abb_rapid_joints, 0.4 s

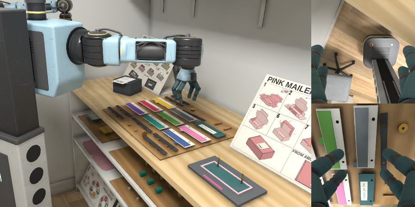R joints 93 68 -100 93 91 -83 55, 483 -380 101, -2 0 -100, 86 -51 -2, 55, tips 19 -35 131, 19 36 131, -19 35 131, -19 -35 131. L joints 109 60 -93 116 -76 98 -33, 416 223 237, 0 0 -100, 0 -100 0, 112, tips 19 66 131, 19 -66 131, -19 -66 131, -19 66 131. Torso joints 672. Base. Camera -656 -808 538, 83 42 -36, 46 -89 4
T_ROB_R: MoveAbsJ [93.0,68.1,-100.3,92.9,91.1,-83.3,55.1], vmax, fine, tool0;
T_ROB_R: g_MoveTo 55.0;
T_ROB_R: Set_thumb [18.6,-35.3,130.9];
T_ROB_R: Set_index [18.6,35.9,130.9];
T_ROB_R: Set_middle [-18.6,35.2,130.9];
T_ROB_R: Set_ring [-18.6,-35.4,130.9];
T_ROB_L: MoveAbsJ [108.5,59.7,-92.9,115.6,-75.9,97.7,-33.4], vmax, fine, tool0;
T_ROB_L: g_MoveTo 111.7;
T_ROB_L: Set_thumb [18.6,66.1,131.0];
T_ROB_L: Set_index [18.6,-66.1,131.0];
T_ROB_L: Set_middle [-18.6,-66.1,131.0];
T_ROB_L: Set_ring [-18.6,66.1,131.0];
Set_torso [672.1];
Set_base [0.0,0.0,0.0];

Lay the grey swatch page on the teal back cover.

T_ROB_R: MoveAbsJ [88.4,63.9,-101.1,89.1,89.6,-77.6,55.8], vmax, fine, tool0;
T_ROB_R: g_MoveTo 55.2;
T_ROB_R: Set_thumb [18.6,-35.1,130.9];
T_ROB_R: Set_index [18.6,35.4,131.0];
T_ROB_R: Set_middle [-18.6,34.9,130.9];
T_ROB_R: Set_ring [-18.6,-35.9,130.9];
T_ROB_L: MoveAbsJ [108.6,59.8,-92.9,115.7,-75.9,97.7,-33.4], vmax, fine, tool0;
Set_base [0.0,0.2,0.0];
